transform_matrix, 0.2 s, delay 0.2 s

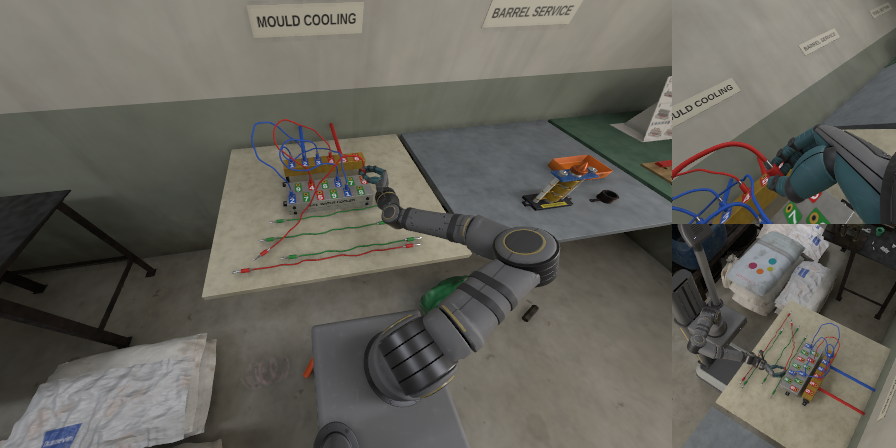R 621 -47 178, 76 64 -10, 65 -75 9, 8, tips 12 27 104, 20 48 105, 5 47 104. Base. Head -9 52. Camera 13 146 675, 62 -9 -78, -15 -99 0
matrix: 0.015 0.651 0.759 0.621 0.130 -0.754 0.644 -0.047 0.991 0.089 -0.096 0.178; gripper: 0.008; thumb: 0.012 0.027 0.104; index: 0.020 0.048 0.105; middle: 0.005 0.047 0.104
base: 0.000 0.000 0.000
head: -0.149 0.899

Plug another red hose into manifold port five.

matrix: 0.011 0.651 0.759 0.732 0.115 -0.755 0.646 -0.022 0.993 0.080 -0.083 0.172; gripper: 0.000; thumb: 0.015 0.049 0.095; index: 0.018 0.038 0.101; middle: 0.005 0.036 0.099
